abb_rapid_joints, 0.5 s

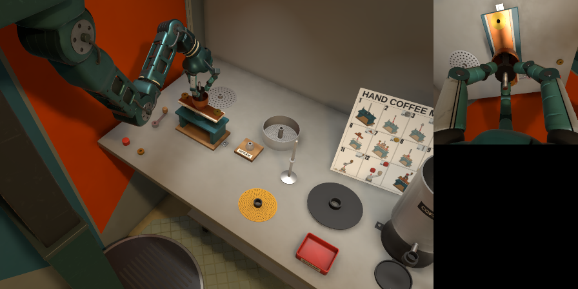R joints -20 19 98 -32 -91 -133, 508 92 968, 0 0 -100, -82 58 0, 31, tips 0 -24 153, 20 12 153, -20 12 152. Torso joints 790. Base. Camera -157 -611 1774, 48 45 -75, 67 -74 -2
MoveAbsJ [-19.8,18.8,98.0,-32.0,-90.8,-133.0], vmax, fine, tool0;
g_MoveTo 30.6;
Set_thumb [0.0,-24.4,152.5];
Set_index [20.0,11.6,152.6];
Set_middle [-20.1,11.6,152.3];
Set_torso [789.5];
Set_base [0.0,0.0,0.0];

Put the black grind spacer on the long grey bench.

MoveAbsJ [-19.8,20.2,101.0,-32.1,-94.5,-135.3], vmax, fine, tool0;
g_MoveTo 15.0;
Set_thumb [0.0,-13.9,147.8];
Set_index [7.6,3.9,146.1];
Set_middle [-7.7,3.9,145.8];
